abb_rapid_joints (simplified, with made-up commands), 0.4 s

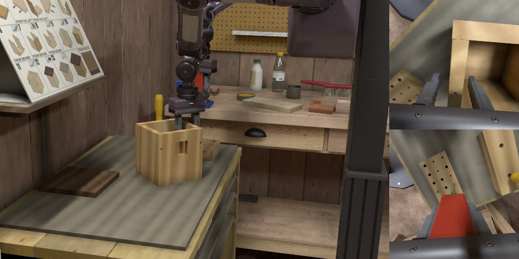R joints 103 49 -122 105 -66 2 -109, 461 -247 236, 0 0 -100, 96 -29 0, 42. L joints 92 -1 -129 82 -50 7 -47, 448 -22 140, 1 -2 -100, 68 74 -1, 45. Torso joints 920. Base. Camera 19 1569 595, 24 -94 -26, -97 -25 2
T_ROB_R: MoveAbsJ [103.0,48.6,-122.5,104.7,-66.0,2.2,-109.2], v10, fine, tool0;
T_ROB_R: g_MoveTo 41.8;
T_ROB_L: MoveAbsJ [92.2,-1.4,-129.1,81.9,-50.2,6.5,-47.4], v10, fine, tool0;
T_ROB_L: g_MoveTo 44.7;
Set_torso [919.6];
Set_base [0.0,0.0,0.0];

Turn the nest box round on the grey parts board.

T_ROB_R: MoveAbsJ [103.2,48.7,-122.4,104.8,-66.1,2.3,-109.1], v10, fine, tool0;
T_ROB_R: g_MoveTo 31.8;
T_ROB_L: MoveAbsJ [99.6,2.6,-123.8,89.3,-55.7,9.2,-43.2], v200, fine, tool0;
T_ROB_L: g_MoveTo 84.7;
